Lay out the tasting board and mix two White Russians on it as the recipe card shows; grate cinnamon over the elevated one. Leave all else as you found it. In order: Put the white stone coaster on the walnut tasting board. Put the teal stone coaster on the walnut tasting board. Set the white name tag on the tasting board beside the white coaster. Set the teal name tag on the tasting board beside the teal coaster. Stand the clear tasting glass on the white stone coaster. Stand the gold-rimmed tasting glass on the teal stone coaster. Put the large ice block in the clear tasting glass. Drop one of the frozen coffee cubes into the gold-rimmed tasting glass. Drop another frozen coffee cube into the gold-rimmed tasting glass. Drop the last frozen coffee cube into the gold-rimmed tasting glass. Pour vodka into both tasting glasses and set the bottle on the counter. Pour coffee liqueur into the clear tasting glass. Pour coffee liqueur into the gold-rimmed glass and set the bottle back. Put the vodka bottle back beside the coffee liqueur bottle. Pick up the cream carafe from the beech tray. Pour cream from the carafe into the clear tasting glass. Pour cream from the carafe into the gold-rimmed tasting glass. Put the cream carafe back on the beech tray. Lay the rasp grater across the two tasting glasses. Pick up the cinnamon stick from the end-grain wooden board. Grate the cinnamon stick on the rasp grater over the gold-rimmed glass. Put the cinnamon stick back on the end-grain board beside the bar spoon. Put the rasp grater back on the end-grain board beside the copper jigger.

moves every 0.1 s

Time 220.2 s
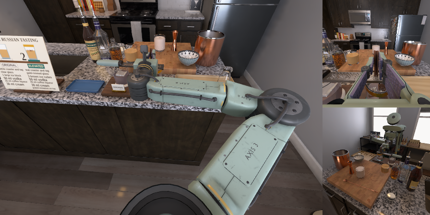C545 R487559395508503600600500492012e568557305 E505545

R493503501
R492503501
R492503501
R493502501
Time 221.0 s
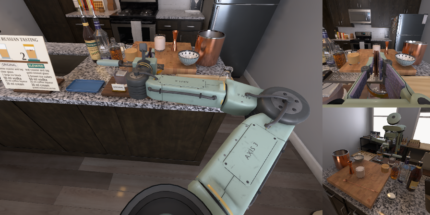C545 R489558394508504600600500492012e568556305 E505545

R535503497
R512505499
R496505501
R493503501
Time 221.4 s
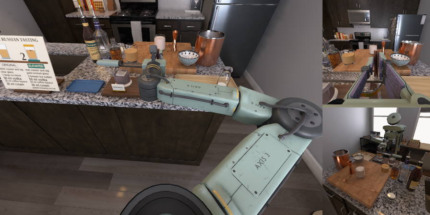C545 R495559394508503600600500492012e574558298 E505545

R493503501
R493503501
R493503501
R492503501
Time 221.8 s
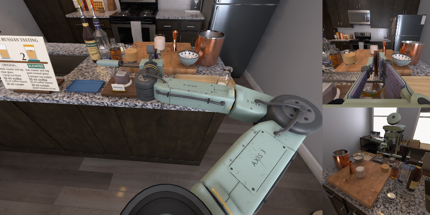C545 R492559394508503600600500492012e572558301 E505545

R492503501
R492503501
R493503501
R492503501
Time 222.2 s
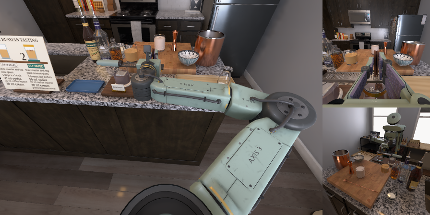C545 R490559394508503600600500492012e570558303 E505545

R492503501
R492503501
R492503501
R492503501
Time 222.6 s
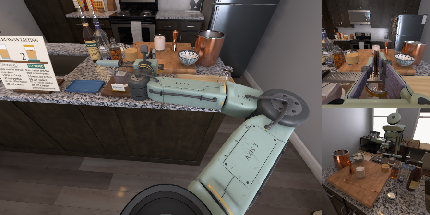C545 R487559395508503600600500492012e568557305 E505545

R492503501
R492503501
R492503501
R493502501
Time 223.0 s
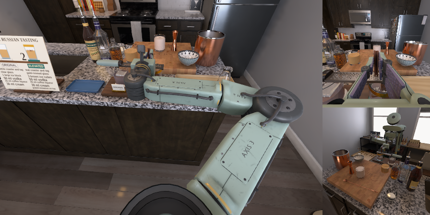C545 R485559395508503600600500492012e566557307 E505545

R494499501
R500497500
R522496498
R541499496e529503465
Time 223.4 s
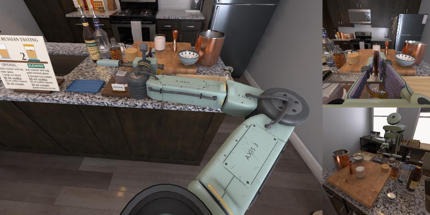C545 R490558394508504600600500492012e568557305 E505545

R533503497
R512506499
R497506501
R494503501
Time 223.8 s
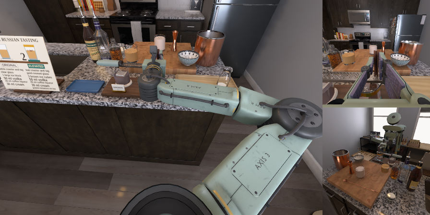C545 R495560394508503600600500492012e574559298 E505545

R492503501
R492503501
R492503501
R493503501
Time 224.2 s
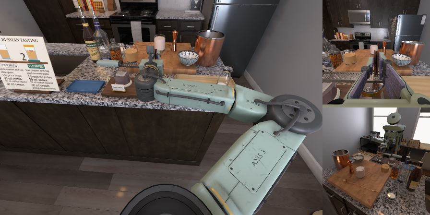C545 R492560394508503600600500492012e572558301 E505545

R492503501
R492503501
R492503501
R492503501
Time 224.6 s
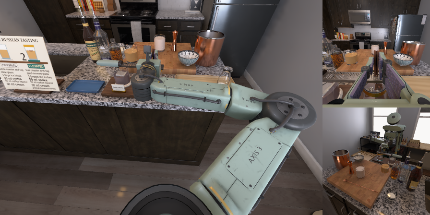C545 R490560394508503600600500492012e570558303 E505545

R492503501
R493503501
R493503501
R492503501
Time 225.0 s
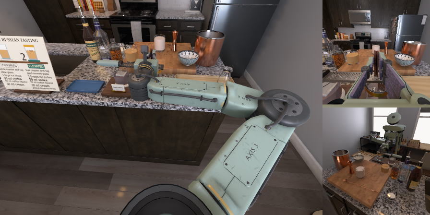C545 R487559395508503600600500492012e568558305 E505545

R491503501
R492503501
R493503501
R492502501
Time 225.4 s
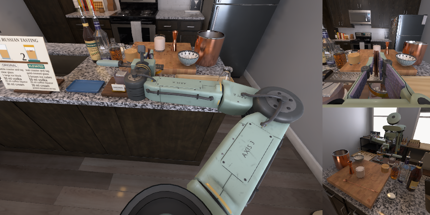C545 R485559395508503600600500492012e566557307 E505545

R493499501
R496496501
R499496500
hold
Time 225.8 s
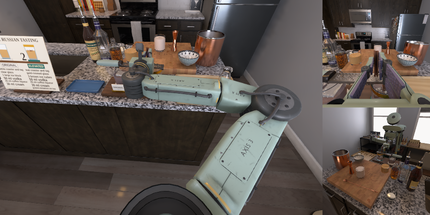C545 R483558395508504600600500492012e565556308 E505545

hold
hold
hold
R523501498
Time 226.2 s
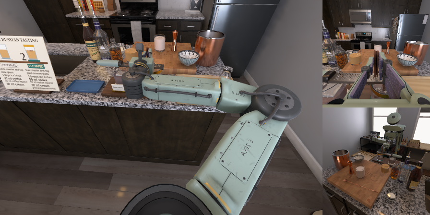C545 R484558395508504600600500492012e565556308 E505545

R543502497
R534504497
R512506499
R496505500
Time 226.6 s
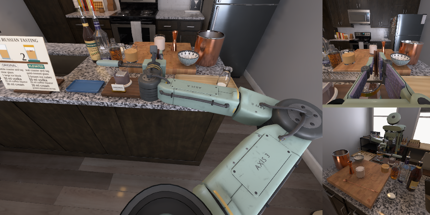C545 R495560394508503600600500492012e574559298 E505545

R494503501
R493503501
R492503501
R492503501
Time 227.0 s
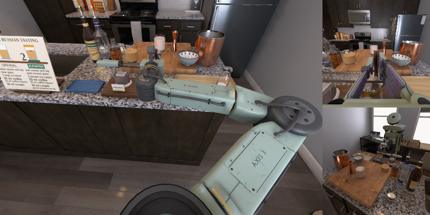C545 R493560394508503600600500492012e572559300 E505545

R492503501
R492503501
R492503501
R493503501
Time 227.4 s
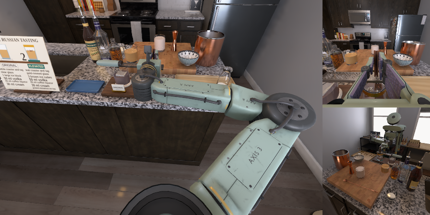C545 R490560394508503600600500492012e570559303 E505545

R493503501
R492503501
R492503501
R492503501
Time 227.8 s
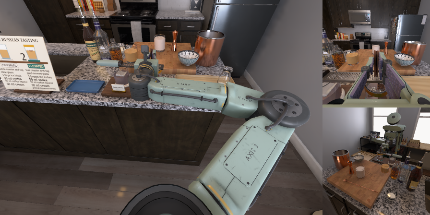C545 R488559395508503600600500492012e569558305 E505545

R492503501
R492503501
R493503501
R492503501
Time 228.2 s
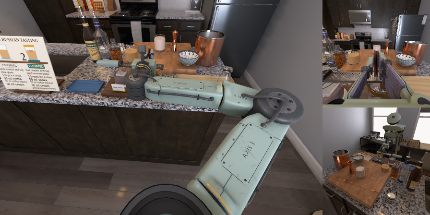C545 R485559395508503600600500492012e567558307 E505545

R492503500
R494500500
R500497500
R522497499
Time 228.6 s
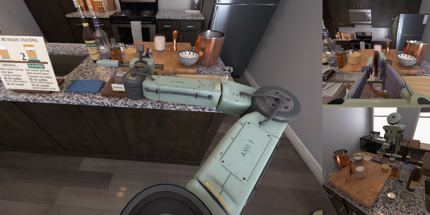C545 R484559395508504600600500492012e566557308 E505545

R541499497e529503465
R534503497
R512506499
R496506501
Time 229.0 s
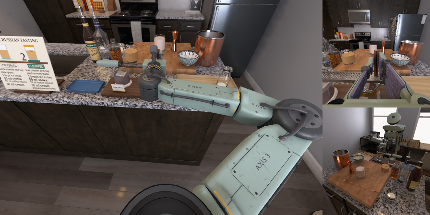C545 R495560394508503600600500492012e574559298 E505545

R493503501
R492503501
R492503501
R493503501
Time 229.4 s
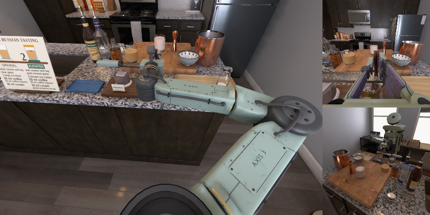C545 R493560394508503600600500492012e572559300 E505545

R492503501
R492503501
R492503501
R492503501
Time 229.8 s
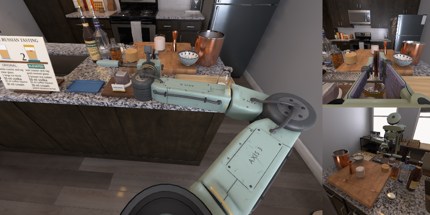C545 R490560394508503600600500492012e570558302 E505545

R492503501
R492503501
R493503501
R493503501
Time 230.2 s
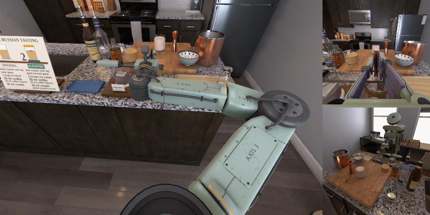C545 R488560395508503600600500492012e569558305 E505545

R492503501
R491503501
R492503501
R492503501
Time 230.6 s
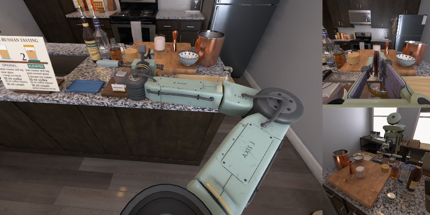C545 R485560395508503600600500492012e567558307 E505545

R492502500
R494500500
R500497500
R522497499
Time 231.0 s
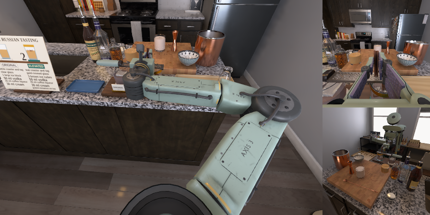C545 R485559395508504600600500492012e566557308 E505545

R541499497
R532503497
R512506499
R497505501
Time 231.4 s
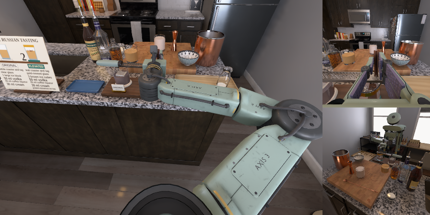C545 R495560394508503600600500492012e574560298 E505545

R493503501
R492503501
R492503501
R492503501
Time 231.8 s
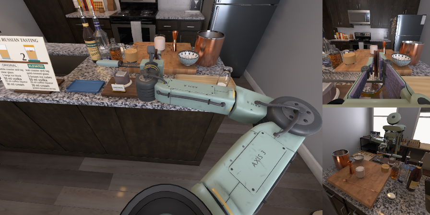C545 R493560394508503600600500492012e572559300 E505545

R492503501
R492503501
R492503501
R493503501
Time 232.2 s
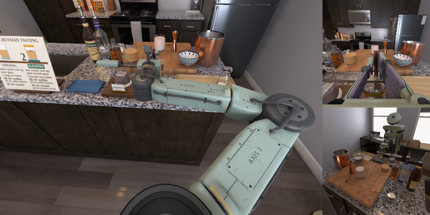C545 R490560394508503600600500492012e570559303 E505545

R492503501
R492503501
R492503501
R492503501
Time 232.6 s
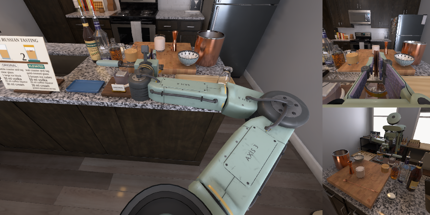C545 R488560395508503600600500492012e569559305 E505545

R492503501
R492503501
R493503501
R493503501
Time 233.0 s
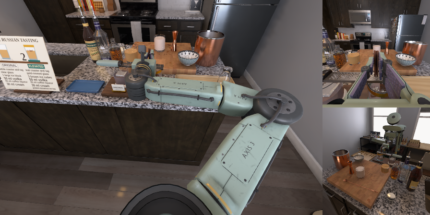C545 R485560395508503600600500492012e567558307 E505545

R492502501
R493500500
R496497500
R499496500
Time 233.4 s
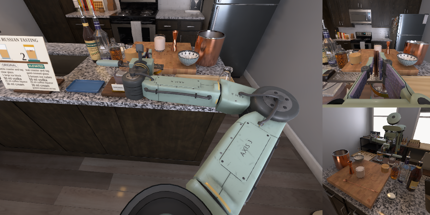C545 R483559395508504600600500492012e565558308 E505545

hold
hold
hold
hold
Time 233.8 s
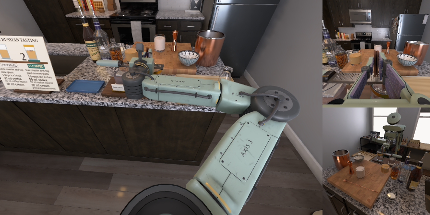C545 R483558395508504600600500492012e565557308 E505545

R523501498
R542502497
R534504497
R512506499
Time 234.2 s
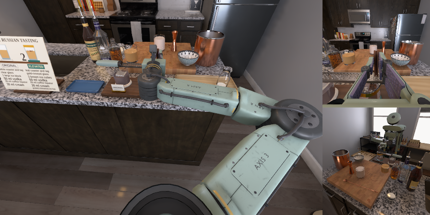C545 R495560394508504600600500492012e573560299 E505545

R497506501e498498502
R493503501
R492503501
R492503501
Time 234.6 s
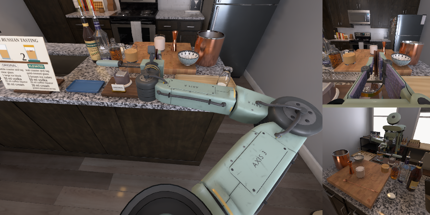C545 R493560394508503600600500492012e572559300 E505545

R493503501
R492503501
R492503501
R492503501
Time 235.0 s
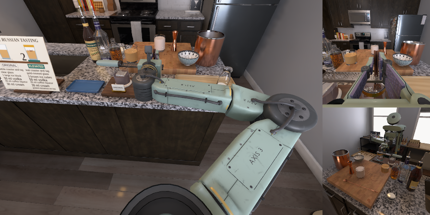C545 R491560394508503600600500492012e571559302 E505545

R493503501
R492503501
R492503501
R492503501
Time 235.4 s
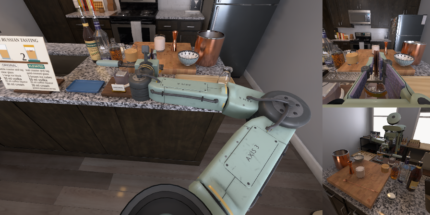C545 R488560395508503600600500492012e569558304 E505545

R493503501
R492503501
R492503501
R492503501
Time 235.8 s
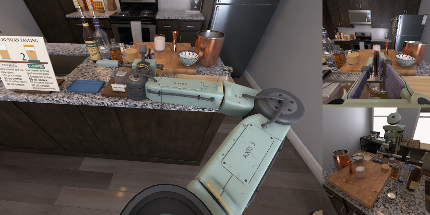C545 R486560395508503600600500492012e567558306 E505545

R492503500
R492503500
R494500501
R500497501
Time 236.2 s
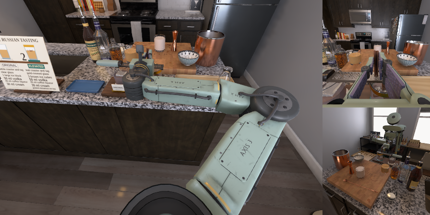C545 R483559395508504600600500492012e565558308 E505545

R522497499
R541499496
R534503496
R512506499
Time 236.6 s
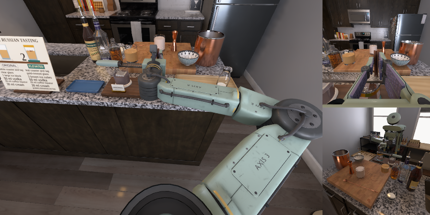C545 R495559394508504600600500492012e573559298 E505545

R496506501
R493503501
R492503501
R492503501
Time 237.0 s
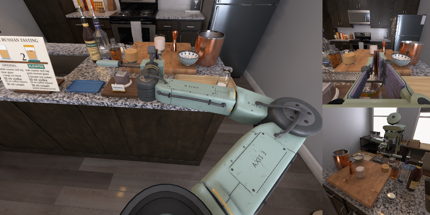C545 R493560394508503600600500492012e573560300 E505545

R492503501
R492503501
R492503501
R492503501
